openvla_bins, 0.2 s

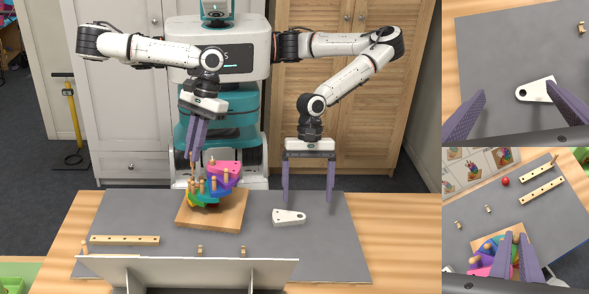R -77 23 1177, -22 93 28, -77 -34 54, 12. L 240 140 1239, 0 98 22, -100 -1 4, 108. Base. Camera 1681, -1 -85 -53

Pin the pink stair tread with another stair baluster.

167 114 127 128 128 128 0 128 128 128 128 128 128 215 128 128 128
